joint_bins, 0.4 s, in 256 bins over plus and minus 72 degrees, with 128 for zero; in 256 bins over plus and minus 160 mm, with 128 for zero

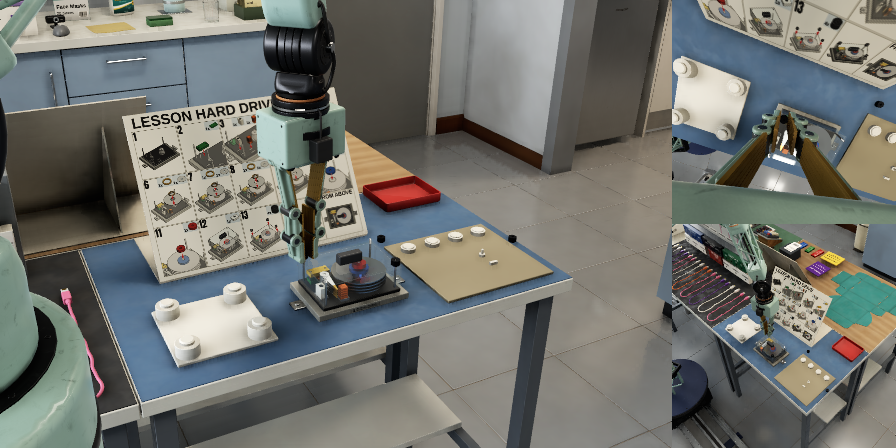R joints -19 53 112 0 15 120, 703 232 82, 0 0 -100, 98 -19 0, 14. Torso joints 288. Base. Camera -109 -517 665, 69 58 -44, 64 -77 0

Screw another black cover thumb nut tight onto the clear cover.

128 128 128 125 129 195 14 128 128 128 128
